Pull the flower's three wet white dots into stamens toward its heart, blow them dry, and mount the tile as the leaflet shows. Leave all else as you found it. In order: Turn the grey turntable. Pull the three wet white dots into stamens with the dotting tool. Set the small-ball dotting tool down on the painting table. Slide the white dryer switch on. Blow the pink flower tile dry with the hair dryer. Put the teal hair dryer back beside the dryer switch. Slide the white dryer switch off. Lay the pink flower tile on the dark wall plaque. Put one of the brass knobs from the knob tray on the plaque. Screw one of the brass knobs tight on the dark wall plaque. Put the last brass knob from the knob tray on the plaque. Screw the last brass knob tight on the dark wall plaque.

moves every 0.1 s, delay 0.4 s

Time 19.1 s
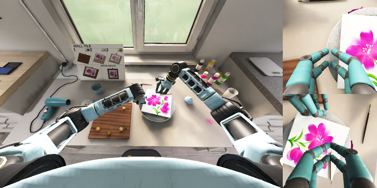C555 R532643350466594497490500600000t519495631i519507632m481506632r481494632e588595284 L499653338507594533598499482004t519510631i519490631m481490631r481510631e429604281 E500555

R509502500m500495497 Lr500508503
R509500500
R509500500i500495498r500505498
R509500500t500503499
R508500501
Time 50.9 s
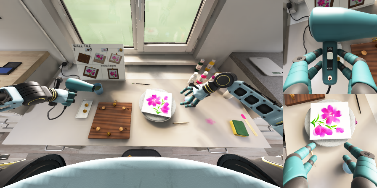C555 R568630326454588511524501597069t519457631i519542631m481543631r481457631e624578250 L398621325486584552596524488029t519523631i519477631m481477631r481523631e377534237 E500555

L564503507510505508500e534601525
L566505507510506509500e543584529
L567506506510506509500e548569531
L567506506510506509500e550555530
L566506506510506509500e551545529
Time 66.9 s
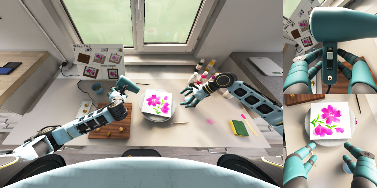C555 R568630326454588511524501597069t519457631i519542631m481543631r481457631e623578249 L464626334476556579580558484029t519523631i519477631m481477631r481523631e408609261 E500555

hold
hold
hold
hold
hold
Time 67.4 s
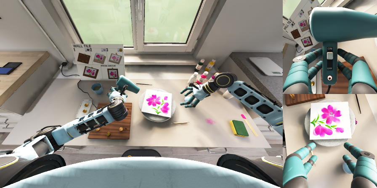C555 R568630326454588511524501597069t519457631i519542631m481543631r481457631e623578249 L464626334476556579580558484029t519523631i519477631m481477631r481523631e408609261 E500555

hold
hold
hold
hold
hold
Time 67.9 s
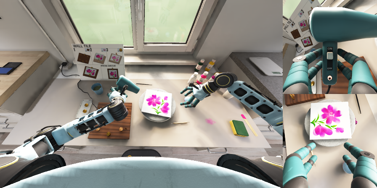C555 R568630326454588511524501597069t519457631i519542631m481543631r481457631e623578249 L464626334476556579580558484029t519523631i519477631m481477631r481523631e408609261 E500555

hold
hold
hold
hold
hold
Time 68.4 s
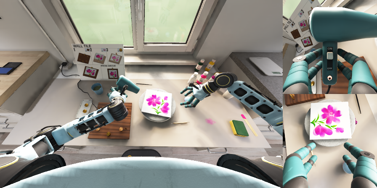C555 R568630326454588511524501597069t519457631i519542631m481543631r481457631e623578249 L464626334476556579580558484029t519523631i519477631m481477631r481523631e408609261 E500555

hold
hold
hold
hold
hold
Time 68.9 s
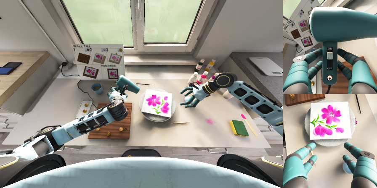C555 R568630326454588511524501597069t519457631i519542631m481543631r481457631e623578249 L464626334476556579580558484029t519523631i519477631m481477631r481523631e408609261 E500555

hold
hold
hold
hold
hold
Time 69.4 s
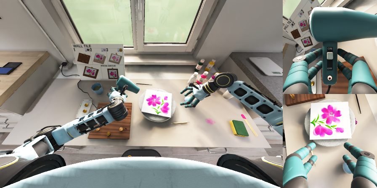C555 R568630326454588511524501597069t519457631i519542631m481543631r481457631e623578249 L464626334476556579580558484029t519523631i519477631m481477631r481523631e408609261 E500555

hold
hold
hold
hold
hold
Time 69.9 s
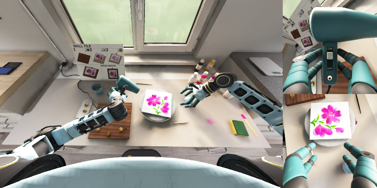C555 R568630326454588511524501597069t519457631i519542631m481543631r481457631e623578249 L464626334476556579580558484029t519523631i519477631m481477631r481523631e408609261 E500555

hold
hold
hold
hold
hold
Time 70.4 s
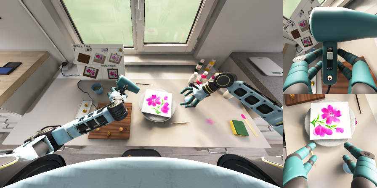C555 R568630326454588511524501597069t519457631i519542631m481543631r481457631e623578249 L464626334476556579580558484029t519523631i519477631m481477631r481523631e408609261 E500555

hold
hold
hold
hold
hold
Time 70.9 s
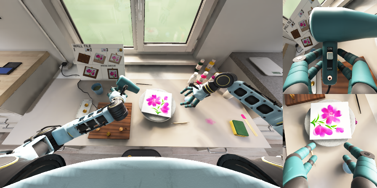C555 R568630326454588511524501597069t519457631i519542631m481543631r481457631e623578249 L464626334476556579580558484029t519523631i519477631m481477631r481523631e408609261 E500555

hold
hold
hold
hold
hold
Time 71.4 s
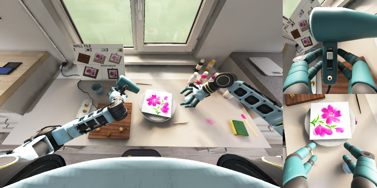C555 R568630326454588511524501597069t519457631i519542631m481543631r481457631e623578249 L464626334476556579580558484029t519523631i519477631m481477631r481523631e408609261 E500555

hold
hold
hold
hold
hold
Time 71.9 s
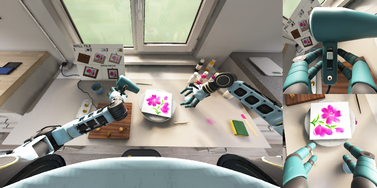C555 R568630326454588511524501597069t519457631i519542631m481543631r481457631e623578249 L464626334476556579580558484029t519523631i519477631m481477631r481523631e408609261 E500555

hold
hold
hold
hold
hold
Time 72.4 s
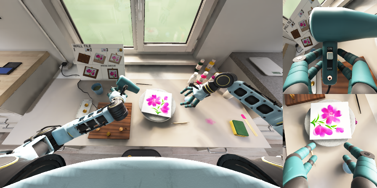C555 R568630326454588511524501597069t519457631i519542631m481543631r481457631e623578249 L464626334476556579580558484029t519523631i519477631m481477631r481523631e408609261 E500555

hold
hold
hold
hold
hold
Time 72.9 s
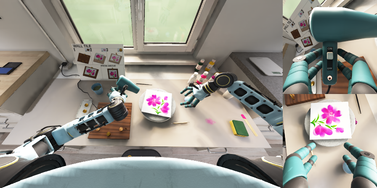C555 R568630326454588511524501597069t519457631i519542631m481543631r481457631e623578249 L464626334476556579580558484029t519523631i519477631m481477631r481523631e408609261 E500555

hold
hold
hold
hold
hold
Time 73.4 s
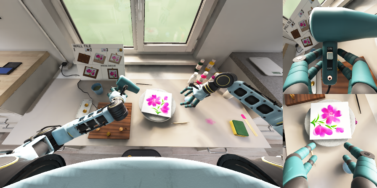C555 R568630326454588511524501597069t519457631i519542631m481543631r481457631e623578249 L464626334476556579580558484029t519523631i519477631m481477631r481523631e408609261 E500555

hold
hold
hold
hold
hold
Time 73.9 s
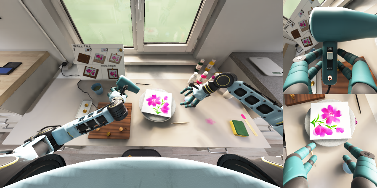C555 R568630326454588511524501597069t519457631i519542631m481543631r481457631e623578249 L464626334476556579580558484029t519523631i519477631m481477631r481523631e408609261 E500555

hold
hold
hold
hold
hold
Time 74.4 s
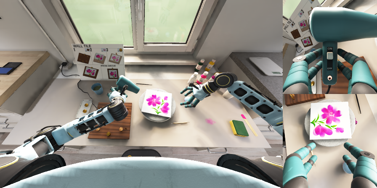C555 R568630326454588511524501597069t519457631i519542631m481543631r481457631e623578249 L464626334476556579580558484029t519523631i519477631m481477631r481523631e408609261 E500555

hold
hold
hold
hold
hold
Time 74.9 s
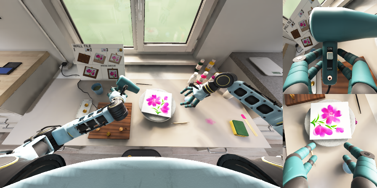C555 R568630326454588511524501597069t519457631i519542631m481543631r481457631e623578249 L464626334476556579580558484029t519523631i519477631m481477631r481523631e408609261 E500555

hold
hold
hold
hold
hold
